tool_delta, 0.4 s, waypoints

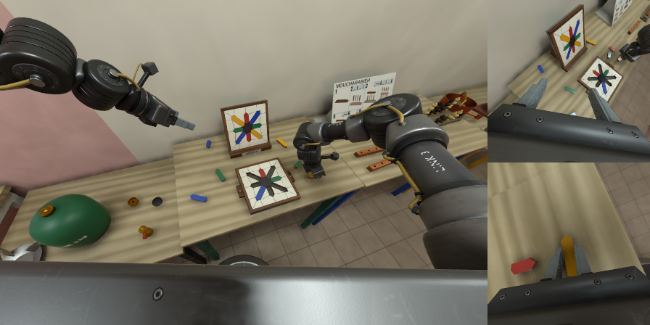R 357 662 424, 49 87 8, 15 0 -99, 22. L -194 332 415, 44 77 47, 73 0 -69, 80. Base. Head 1 53. Camera 1487, 0 80 60, 100 0 0

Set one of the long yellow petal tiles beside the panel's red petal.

R491499452520500465491 L500500500 B500500500
